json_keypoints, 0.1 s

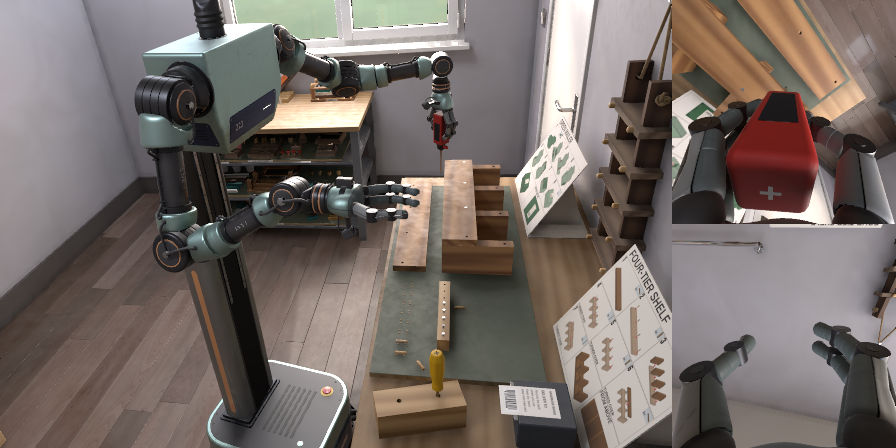R 590 -267 1309, 100 2 1, -2 99 -11, 64, tips 0 -41 146, 12 40 147, -12 40 147. L 464 623 1095, 1 -3 -100, -82 57 -2, 35, tips 0 24 144, 12 -28 146, -12 -28 146. Base. Camera 834 -1088 1784, -37 78 -51, 92 37 -10
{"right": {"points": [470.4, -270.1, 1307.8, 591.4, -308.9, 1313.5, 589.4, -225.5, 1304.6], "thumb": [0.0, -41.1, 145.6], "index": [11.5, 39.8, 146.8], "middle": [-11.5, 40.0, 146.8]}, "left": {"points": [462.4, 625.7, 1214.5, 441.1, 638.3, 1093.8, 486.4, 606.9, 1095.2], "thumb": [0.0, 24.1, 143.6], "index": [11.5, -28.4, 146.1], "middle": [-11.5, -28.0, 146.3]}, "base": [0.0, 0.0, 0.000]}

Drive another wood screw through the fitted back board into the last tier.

{"right": {"points": [469.8, -269.7, 1308.1, 590.8, -308.6, 1313.8, 588.8, -224.8, 1304.9], "thumb": [0.0, -40.7, 145.6], "index": [11.5, 40.5, 146.8], "middle": [-11.5, 40.3, 146.8]}, "left": {"points": [461.6, 626.2, 1215.2, 446.6, 634.3, 1094.7, 479.6, 611.5, 1095.7], "thumb": [0.0, -8.3, 128.0], "index": [11.5, 1.4, 135.4], "middle": [-11.5, 1.3, 135.6]}, "base": [15.3, 14.8, 0.121]}
